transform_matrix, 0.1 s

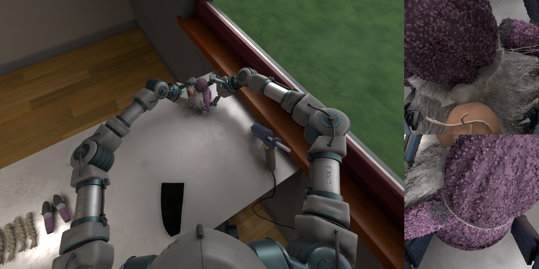R 706 -87 34, 23 69 -68, 97 -8 24, 88. L 704 -41 30, 27 -68 -69, -96 -12 -25, 88. Base. Camera 193 -8 706, 42 -5 -90, -12 -99 0
right matrix: -0.113 0.967 0.227 0.706 0.716 -0.079 0.694 -0.087 0.689 0.241 -0.683 0.034; gripper: 0.088
left matrix: -0.085 -0.960 0.268 0.704 -0.727 -0.124 -0.675 -0.041 0.681 -0.252 -0.687 0.030; gripper: 0.088
base: 0.000 0.000 0.000

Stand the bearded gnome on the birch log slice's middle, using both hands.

right matrix: -0.114 0.966 0.232 0.707 0.717 -0.081 0.692 -0.086 0.687 0.245 -0.684 0.037; gripper: 0.058
left matrix: -0.083 -0.961 0.262 0.704 -0.728 -0.122 -0.675 -0.041 0.680 -0.247 -0.690 0.032; gripper: 0.058
